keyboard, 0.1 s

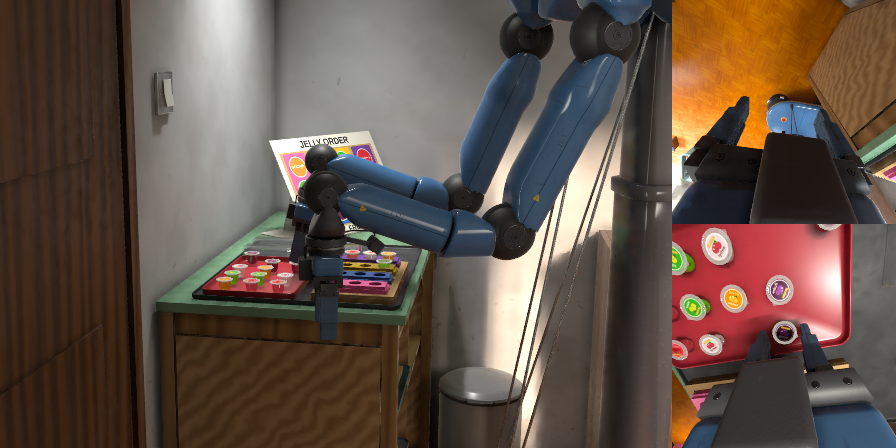R -83 470 2025, -23 97 4, 18 0 98, 45. L -15 466 1494, 0 100 0, -10 0 99, 94. Base. Camera 524, 0 19 98, 100 -1 0

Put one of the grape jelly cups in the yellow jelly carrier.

R> d1 f5 x5
